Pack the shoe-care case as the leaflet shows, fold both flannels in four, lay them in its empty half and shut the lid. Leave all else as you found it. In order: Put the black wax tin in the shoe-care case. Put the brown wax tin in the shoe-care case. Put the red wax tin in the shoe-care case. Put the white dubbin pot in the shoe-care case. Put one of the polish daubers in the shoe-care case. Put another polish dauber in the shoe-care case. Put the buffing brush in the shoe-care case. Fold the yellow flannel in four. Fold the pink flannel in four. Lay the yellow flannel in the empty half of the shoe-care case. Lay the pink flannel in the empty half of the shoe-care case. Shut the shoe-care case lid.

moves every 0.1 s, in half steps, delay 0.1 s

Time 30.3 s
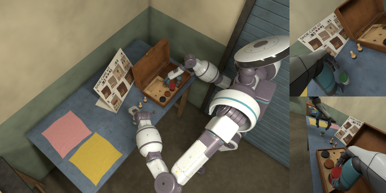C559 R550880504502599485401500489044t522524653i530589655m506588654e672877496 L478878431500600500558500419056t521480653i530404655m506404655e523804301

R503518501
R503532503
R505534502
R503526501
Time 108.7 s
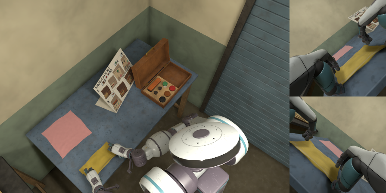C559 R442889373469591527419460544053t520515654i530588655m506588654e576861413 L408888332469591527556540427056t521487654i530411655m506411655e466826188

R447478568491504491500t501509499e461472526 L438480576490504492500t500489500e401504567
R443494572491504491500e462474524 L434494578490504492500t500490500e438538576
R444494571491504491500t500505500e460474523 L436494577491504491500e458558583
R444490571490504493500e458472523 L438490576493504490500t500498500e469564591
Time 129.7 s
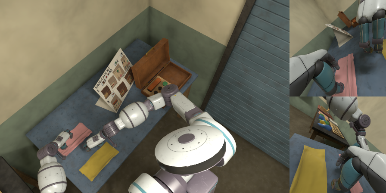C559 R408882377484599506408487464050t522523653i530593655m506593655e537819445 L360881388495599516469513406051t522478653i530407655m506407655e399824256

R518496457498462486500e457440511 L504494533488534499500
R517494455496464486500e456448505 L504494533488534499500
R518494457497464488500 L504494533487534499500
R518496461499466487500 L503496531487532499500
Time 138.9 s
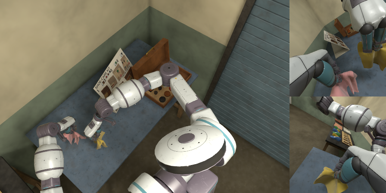C559 R416843384500600499418500442000t521548653i529564655m504558653e532781457 L377848393500600500465500406000t520454654i530436655m507438653e391810265

R524480601502526499500 L537502461500464500500
R524480601500526500500i499477489 L539502460499464498500
R523480604500526500500e564480519 L537502461499462498500
R522480602500526500500 L537502461501462497500
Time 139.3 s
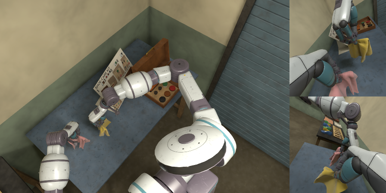C559 R421838405500600499409499459000t522548653i531564655m505558653e547778462 L385848385500600500491500400000t520454654i530436655m507438653e392809251

R520480597502524499500i497478490 L537500461502464499500
R519482586502522499500 L537500461500464500500e510488454
R514486564502516499500 L537500461500462500500e509488461
R509492540500510500500 L538500463499462498500
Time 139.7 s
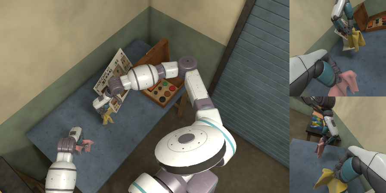C559 R426834425500600500403500474000t522549653i530563655m505558653e559775465 L393848377500600500518500402000t520454654i530436655m507438653e395808239

R504498518 L538504463499462498500
L535500462498462501500
R498500501502500499500 L537500461498464501500
L537500461500464500500
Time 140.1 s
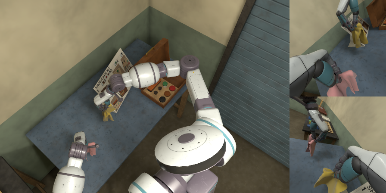C559 R427833428500600499403500477000t522549653i530564655m505558653e561774466 L401848369500600500545500410000t520454654i530436655m507438653e397807232

L535500466500466500500
L529500472500472500500
L520500480497480499500
R500500500 L510502489497488499500
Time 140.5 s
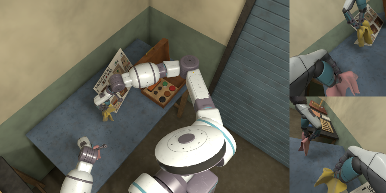C559 R427834428500600500403500477000t522549653i530564655m505558653e561774465 L408848362500600501563501423000t520454654i530436655m507438653e399809229

hold
L502502499
hold
hold
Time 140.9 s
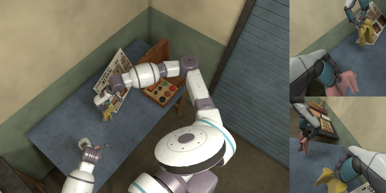C559 R427834428500600500403500477000t522549653i530564655m505558653e561774466 L408848361500600500566500425000t520454654i530436655m507438653e399810229

hold
hold
L500498500
R499498498
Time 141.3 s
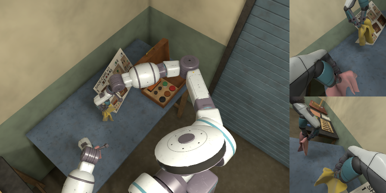C559 R427834428500600500403500477000t522549653i530564655m505558653e561774466 L408848361500600500566500425000t520454654i530436655m507438653e399810229

hold
hold
hold
hold
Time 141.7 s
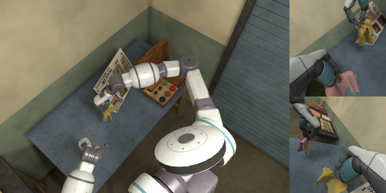C559 R427833428500600500403500477000t522549653i530564655m505558653e561774466 L408848361500600500566500425000t520454654i530436655m507438653e399810230

hold
B500497498
B500493495
B499487491
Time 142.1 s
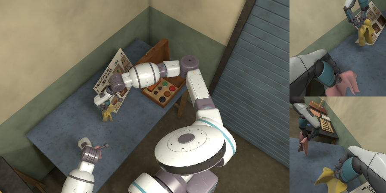C559 R427833429500600500403500477000t522549653i530564655m505558653e562774466 L409848362501600500566500425000t520454654i530436655m507438653e400810230

R504500505 B499482488
L504498505 B498477485
B498474483
B498470480
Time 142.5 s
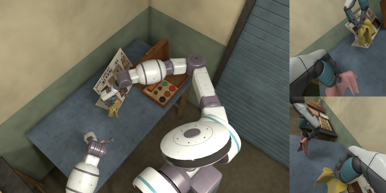C559 R436833436500600500402500480000t522549653i530564655m505558653e572774469 L416848370501600500563500423000t520454654i530436655m507438653e402810239

B498467478
B498465476
Ri498477489 B497463475
B497462474
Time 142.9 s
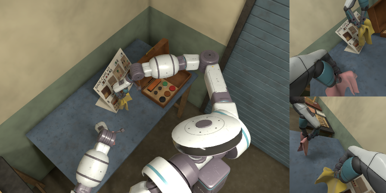C559 R457833454500600500401500488000t522549653i530564655m505558653e592774476 L432848389501600500558500418000t520454654i530436655m507438653e409810257

B497462474
B497462474
B497463475
B498465477
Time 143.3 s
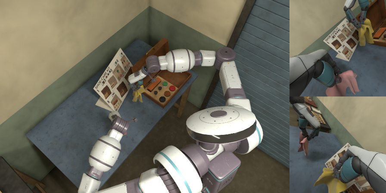C559 R482833470500600500400500495000t522549653i531563655m505558653e618774481 L452848407500600500551500414000t520454654i530436655m507438653e418810277

B498467478
B498470480
B498474482
B499478485
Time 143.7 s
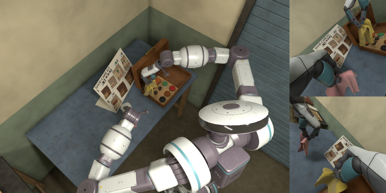C559 R502833482500600500400500501000t522549653i531564655m505558653e640774485 L469848421500600500546500411000t520454654i530436655m507438653e427810294

B499483488
B499488492
B499493495
hold
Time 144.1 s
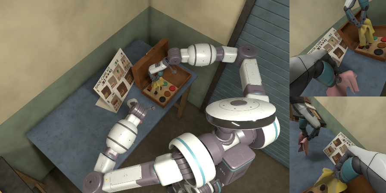C559 R513833487500600500400500505000t522549653i531564655m505558653e652774486 L477848428500600500543500410000t520454654i530436655m507438653e432810303

hold
hold
hold
hold
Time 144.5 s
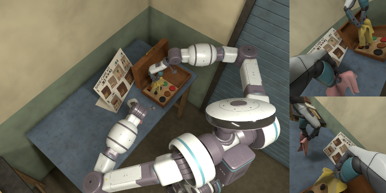C559 R513833487500600500400500505000t522549653i531564655m505558653e653774486 L477848428500600500543500410000t520454654i530436655m507438653e433810304

hold
hold
hold
hold
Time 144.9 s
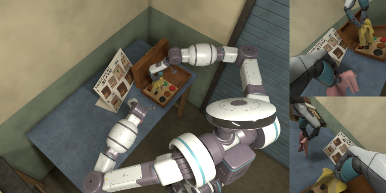C559 R513833487500600500400500505000t522549653i531564655m505558653e653774486 L478848428500600500543500410000t520454654i530436655m507438653e433810304

hold
hold
hold
hold
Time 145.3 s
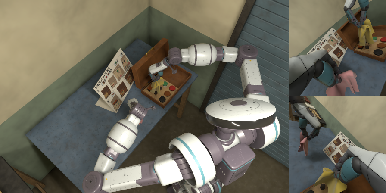C559 R513833487500600500400500505000t522549653i531564655m505558653e653774486 L477848428500600500543500410000t520454654i530436655m507438653e433810304

hold
hold
hold
hold
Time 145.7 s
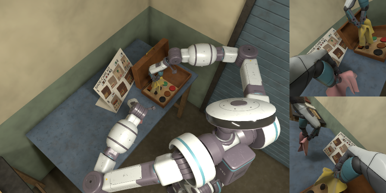C559 R513833487500600500400500505000t522549653i531564655m505558653e653774486 L477848428500600500543500410000t520454654i530436655m507438653e433810304

R513502529500508500500
R528506562500516500500
R540510587500522500500
R544512597500526500500
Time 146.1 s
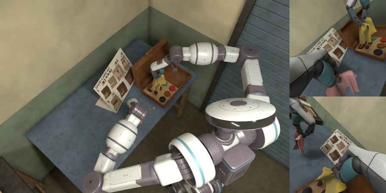C559 R517834495500600500401500512000t522549653i531564655m505558653e656774486 L477848428500600500543500410000t520454654i530436655m507438653e433810304

R543512604500528500500e528496494
R541512604500530500500e523494496
R538512603500530500500e518498496
R541520600502530499500e514506496
